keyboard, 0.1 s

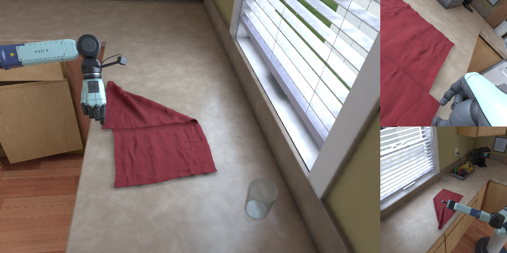R -257 667 799, 0 100 0, 23 0 -97, 11, tips 15 28 124, 15 64 125, 6 43 74, -10 40 66, -22 39 60. Camera 1614, 4 65 76, 100 -7 0

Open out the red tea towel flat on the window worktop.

> f5
